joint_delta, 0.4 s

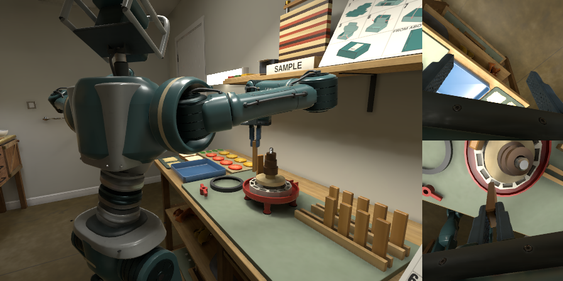R joints 103 51 -94 108 -80 94 50, 433 -217 274, -1 -1 -100, 14 -99 1, 11. L joints 144 84 -115 124 -68 111 -137, 302 359 353, 0 0 -100, 0 100 0, 110. Torso joints 488. Base. Camera -351 -561 461, 80 56 -20, 57 -82 -2

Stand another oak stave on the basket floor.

R446407482374460449551489 L500501500501501500500500 B500500500
